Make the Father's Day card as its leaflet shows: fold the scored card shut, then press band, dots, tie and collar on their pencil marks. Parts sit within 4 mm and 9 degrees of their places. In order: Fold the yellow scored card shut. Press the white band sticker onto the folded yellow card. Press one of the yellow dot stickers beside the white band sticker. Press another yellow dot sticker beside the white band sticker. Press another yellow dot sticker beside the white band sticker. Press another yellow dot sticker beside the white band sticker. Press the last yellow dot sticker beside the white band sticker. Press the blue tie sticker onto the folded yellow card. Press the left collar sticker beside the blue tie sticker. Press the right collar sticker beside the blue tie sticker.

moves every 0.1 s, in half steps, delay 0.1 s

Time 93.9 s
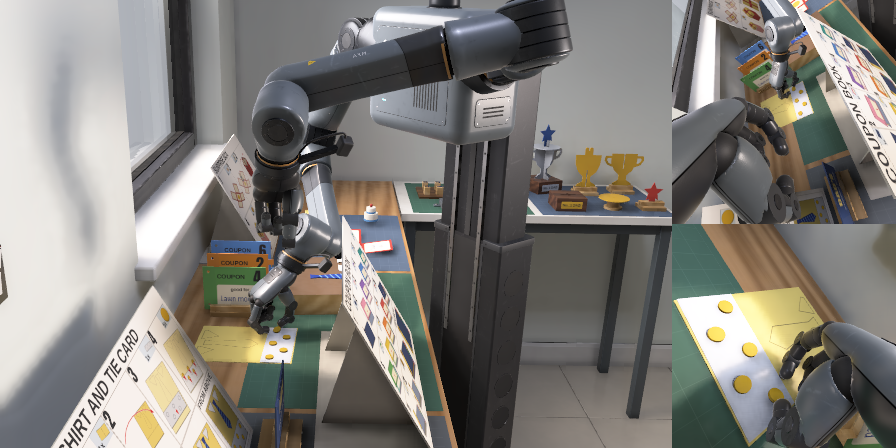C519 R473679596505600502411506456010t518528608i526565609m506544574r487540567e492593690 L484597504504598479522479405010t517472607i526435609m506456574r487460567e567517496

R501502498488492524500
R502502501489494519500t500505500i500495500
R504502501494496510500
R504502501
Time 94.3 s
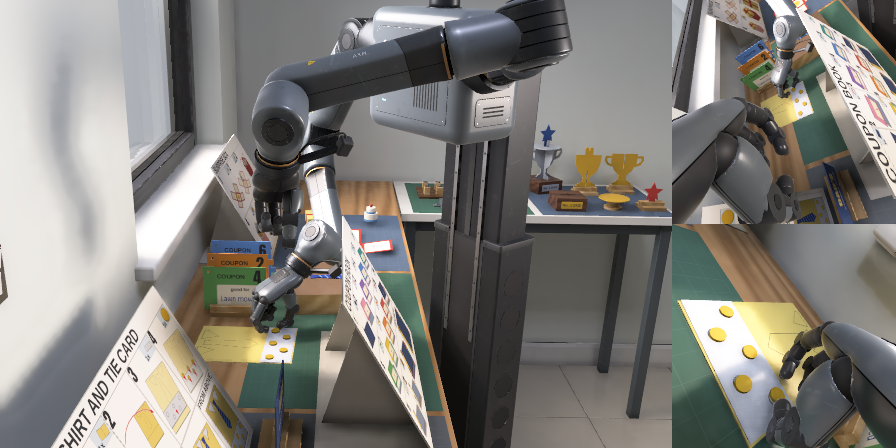C519 R472679595488599493414486451007t518530608i525563609m506544574r487540567e494593691 L484597504504598479522479405010t517472607i526435609m506456574r487460567e567517496

R504502501i500495500
R505500504
R505500504t500501500
R503500503t500502500
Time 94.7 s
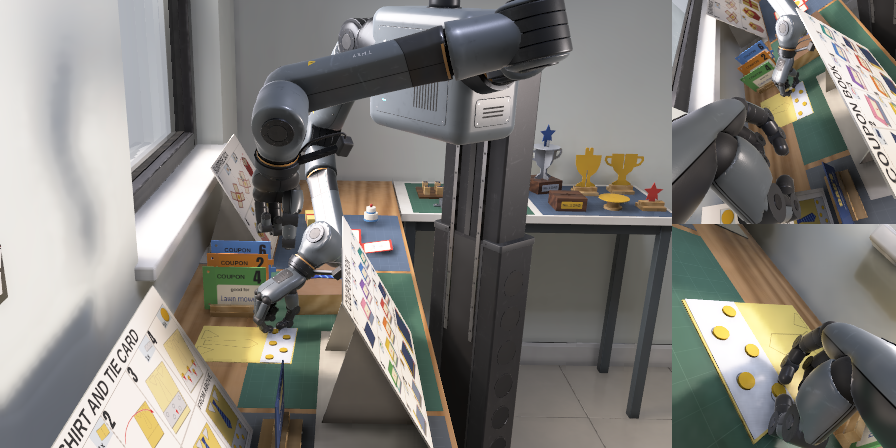C519 R473679595488599493414486451002t518533608i525558609m506544574r487540567e494593692 L484597504504598479522479405010t517472607i526435609m506456574r487460567e567517496

R503500503t500500499i500499499
Rt500504498i499495498m500500498r500500498
Rt499500500i500499500m500500501r500501500
R498502499502500494500t500504499i500497499m500500499r500500499
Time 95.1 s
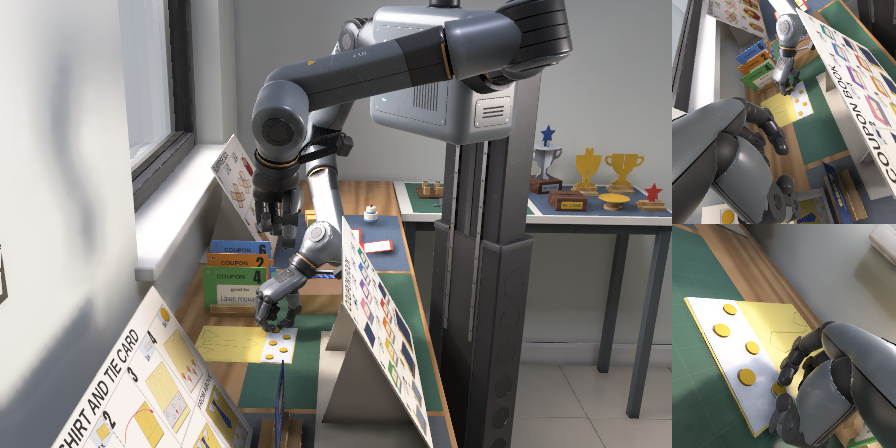C519 R473679596488599493414486451000t518534607i525556608m506544574r487540566e495593692 L484597504504598479522479405010t517472607i526435609m506456574r487460567e567517496

R498502499509500484500t499501501i500503502m500500501r500500501
R498502499514500478500t500501501
R498504499514500475500i500504502m500500501
R498504499513500479500
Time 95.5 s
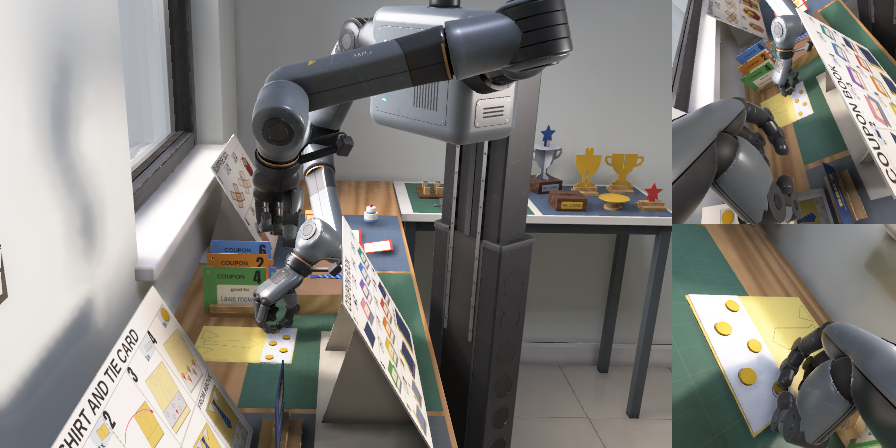C519 R474680596498600499413498450000t517536608i525555608m506544574r487540566e493592691 L484597504504598479522479405010t517472607i526435609m506456574r487460567e567517496

R500504500508500488500i500504503
R502504501t500495500i501510503
R505504504t500491500i501515503
R505504504i502517503
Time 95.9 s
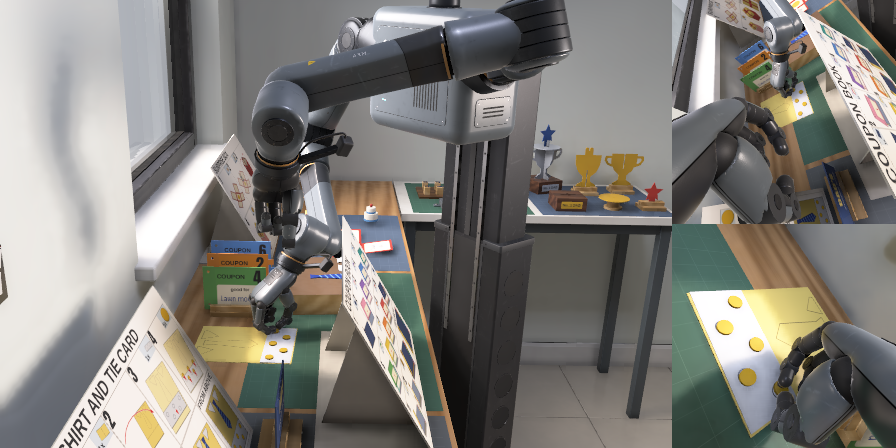C519 R474680596508600504414509451000t517536608i525555607m506544575r487540567e490592690 L484597504504598479522479405010t517472607i526435609m506456574r487460567e567517496

R505504504i501514503
R505504504i501510503
R505506507
R505506507i500505503
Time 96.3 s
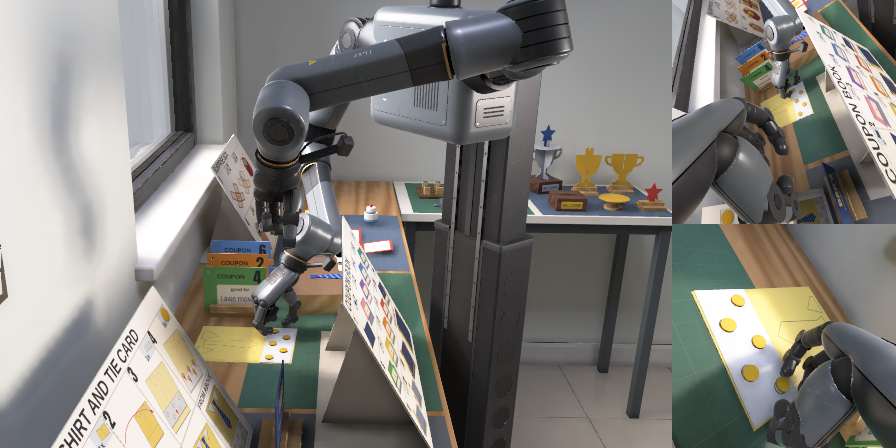C519 R475679597508600504414509451012t517528608i526569608m506544575r487540567e491592691 L484597504504598479522479405010t517472607i526435609m506456574r487460567e567517496

R503506505i500503503
R503502505i500501503
R503494505i500500503
R502486504i500498502
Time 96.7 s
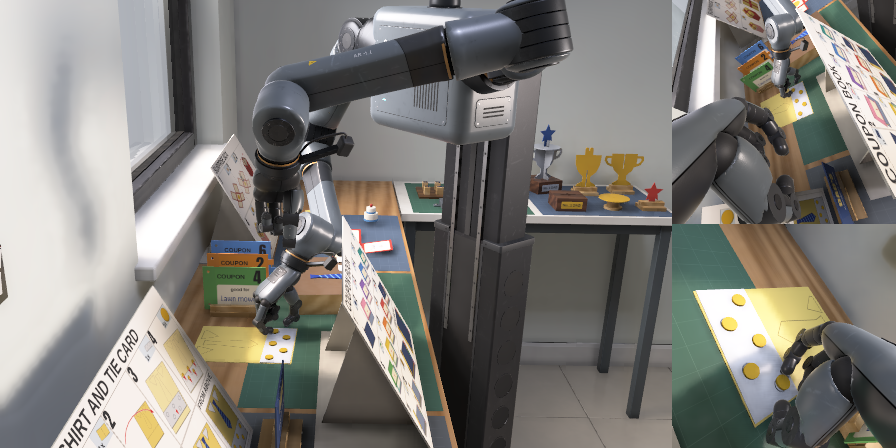C519 R476679597508600504414509450014t517527608i526571610m506544575r487540567e491591691 L484597504504598479522479405010t517472607i526435609m506456574r487460567e567517496

R502480501i500496500e490492505
R500482500i499495498
Ri500496498
Ri500497498
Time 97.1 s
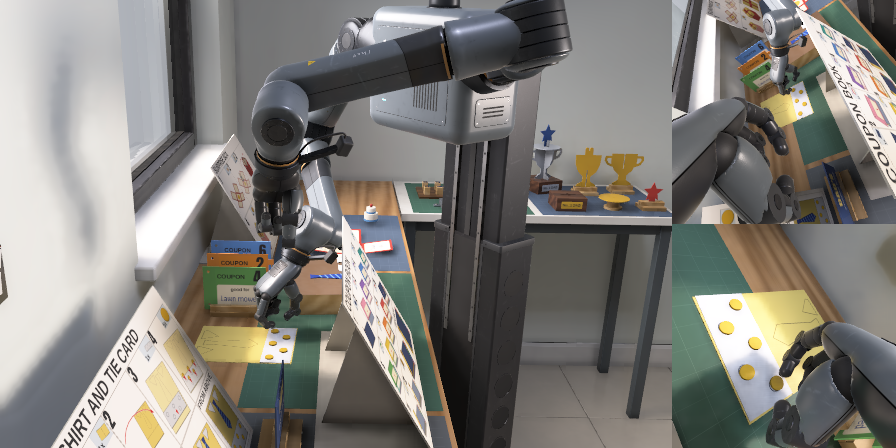C519 R476675598508600504414509451012t517527608i526568611m506544575r487540567e490590693 L484597504504598479522479405010t517472607i526435609m506456574r487460567e567517496

hold
hold
R500512503499500502500
R500522506497500503500
R500522506
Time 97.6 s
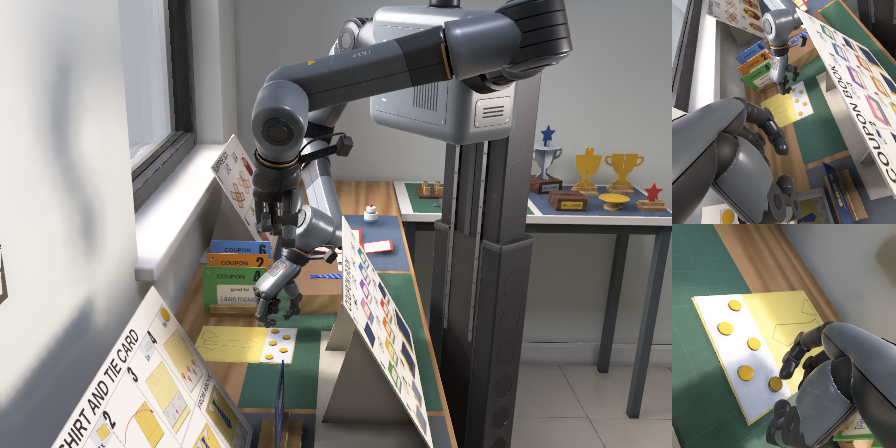C519 R476676598508600504413509451011t517527608i526565609m506544575r487540567e490590693 L484597504504598479522479405010t517472607i526435609m506456574r487460567e567517496

R500516503
R500510500
hold
R502504501
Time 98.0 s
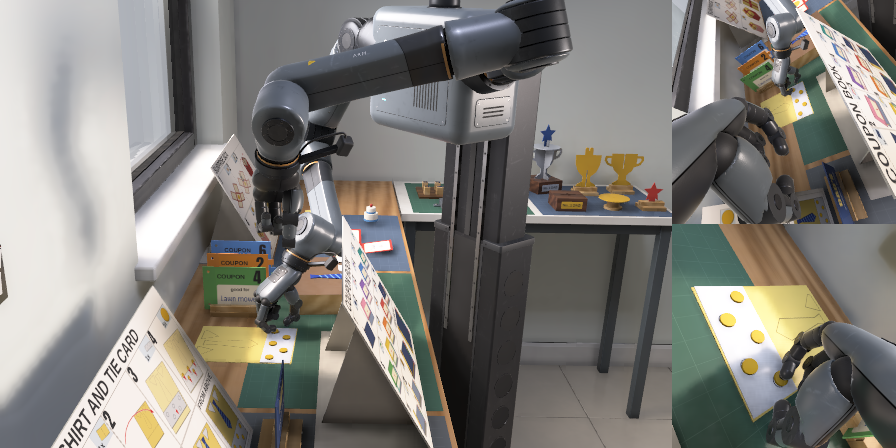C519 R476679598507600503413507451010t517527608i526564608m506544575r487540567e491591692 L484597504504598479522479405010t517472607i526435609m506456574r487460567e567517496

Ri500501502
R502500501
R502484501i500502502
R500468500502498501500
R495466490500486503500
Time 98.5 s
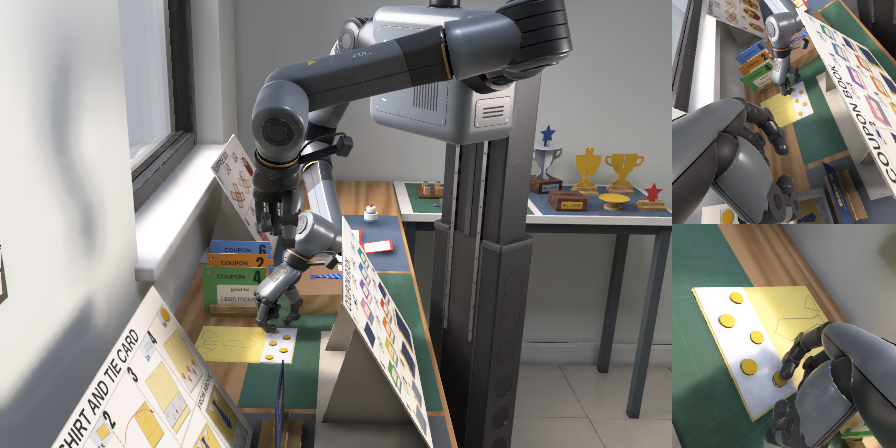C519 R476678598507600503413507451011t517527608i526565609m506544575r487540567e491591693 L484597504504598479522479405010t517472607i526435609m506456574r487460567e567517496

R492474482500472503500i500500499e463480500
R490480481500464503500
R490480481500464503500
R495478485502466504500
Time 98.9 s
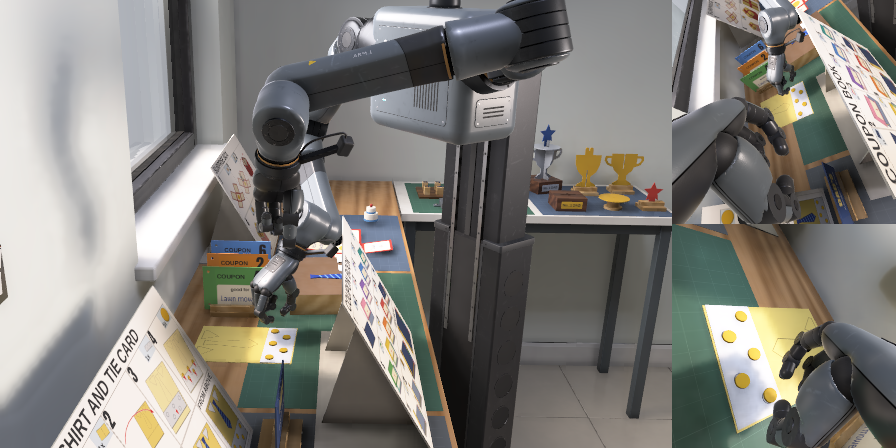C519 R474672595503600504424505436011t517527608i526566609m506544575r487540567e485587693 L484597504504598479522479405010t517472607i526435609m506456574r487460567e567517496

R501476493503466505500
R521476513505468507500
R542476531506474508500
R559484551505486510500e513482537
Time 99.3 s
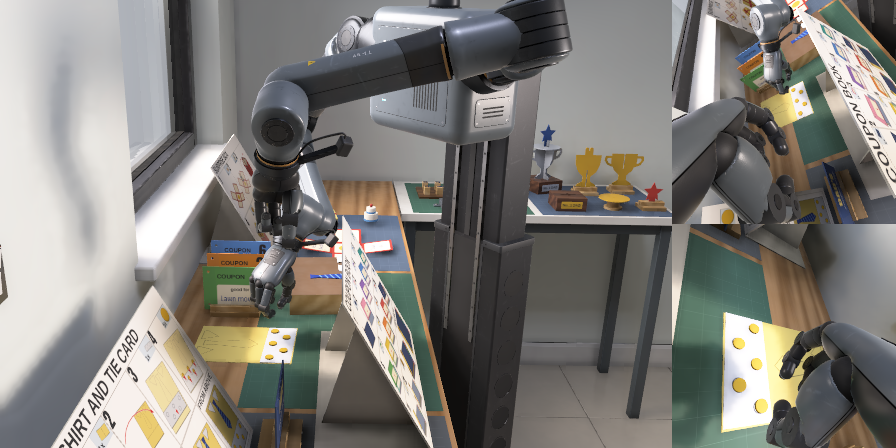C519 R475667594497600507443504418011t517527608i526566609m506544575r487540567e479582695 L484597504504598479522479405010t517472607i526435609m506456574r487460567e567517496

R570494565503498508500e530486544
R575500572502504507500e543490548
R577502573500506506500e549488547
R575504575498506506500e545482546
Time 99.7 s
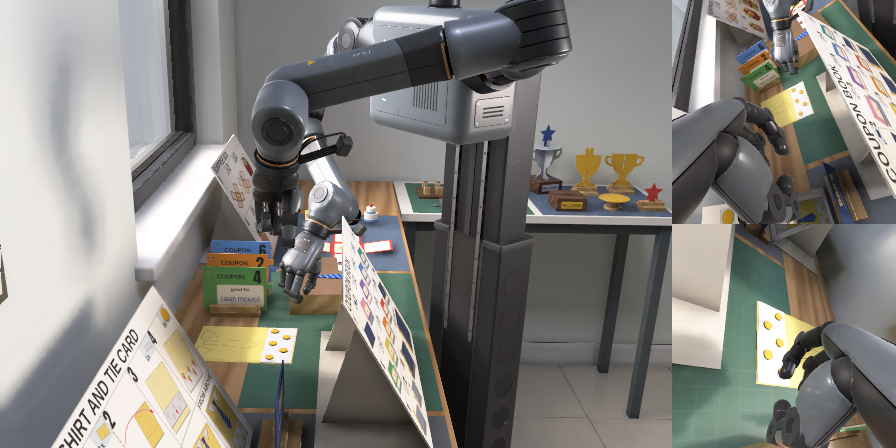C519 R489664608491599509446503416011t517527608i526566609m506544575r487540567e485578704 L484597504504598479522479405010t517472607i526435609m506456574r487460567e567517496

R575506575496502505500
R570504578492494501500
R561502579490486497500
R540500573490478494500e486438532
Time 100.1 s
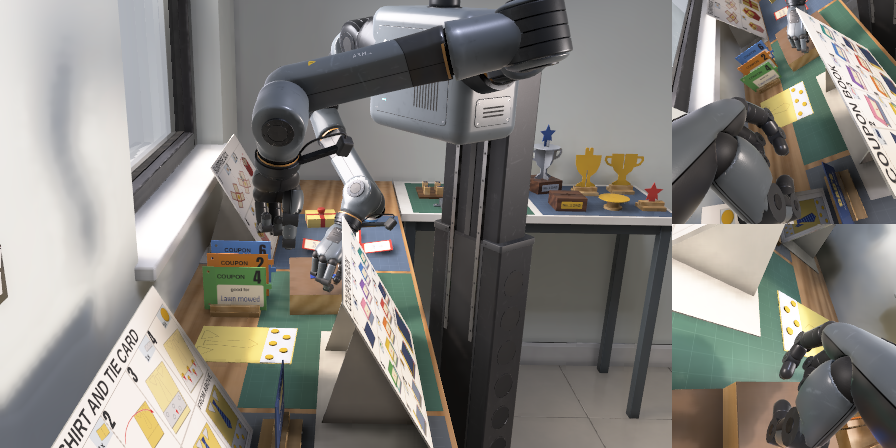C519 R505665624487599506446498416011t517527608i526566609m506544575r487540567e493572715 L484597504504598480522479405010t517472607i526435609m506456574r487460567e567517496

R512498560491470492500e465432520
R482496545493466489500e455430509
R456494533498466487500e449430501
R428492525505468488500e448432493
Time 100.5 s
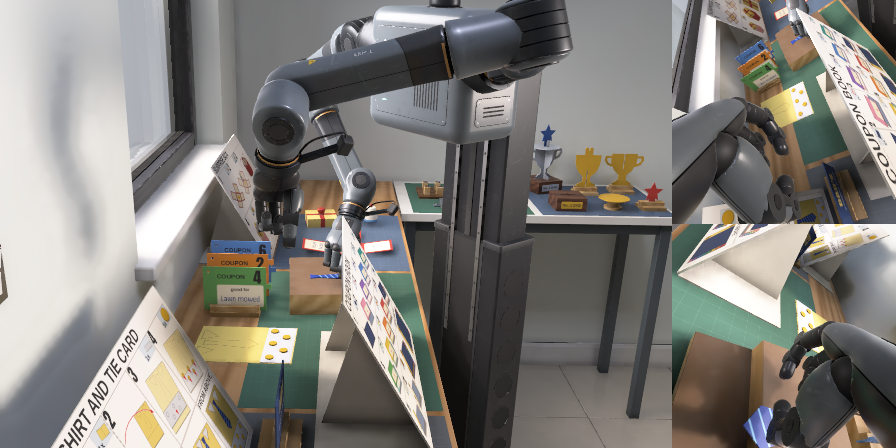C519 R508664638493600496468494405011t517527608i526566609m506544575r487540567e485554720 L484597504504598479522479405010t517472607i526435609m506456574r487460567e567517496

R416492518509472489500e452438488
R443496509506484492500
hold
R497498500
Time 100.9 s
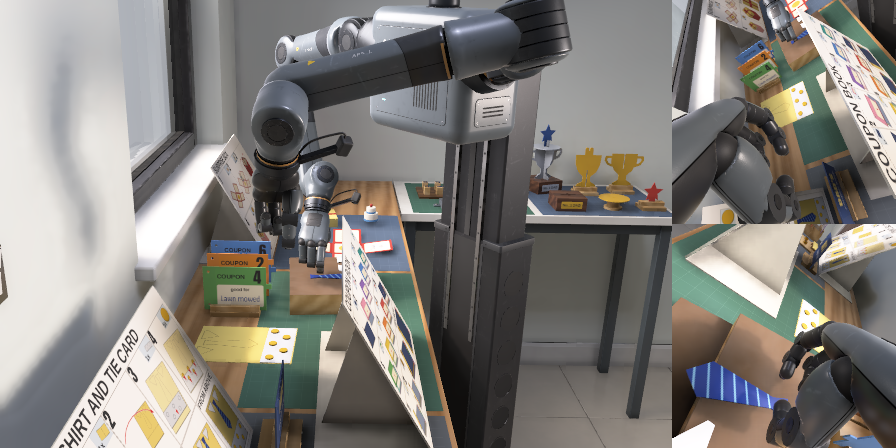C519 R496663642500600500484500401011t517527608i526566609m506544575r487540567e479546718 L484597504504598479522479405010t517472607i526435609m506456574r487460567e567517496

hold
R500502500
R500514500500498500500
R500526503
